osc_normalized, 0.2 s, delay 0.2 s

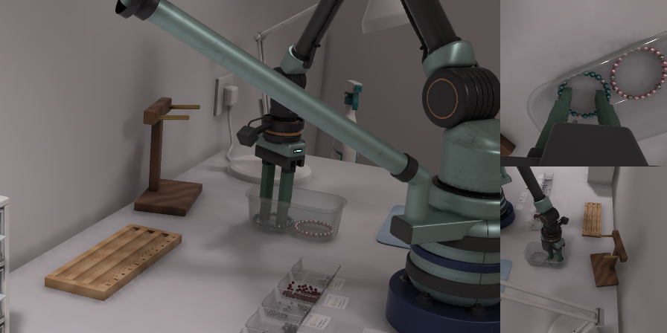R 387 75 16, 2 0 -100, -97 -26 -2, 30. Camera -782 695 483, 86 -42 -28, -42 -91 8

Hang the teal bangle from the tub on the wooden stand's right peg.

[0.002, -0.001, 0.008, 0.030, -0.115, -0.022, -0.37]
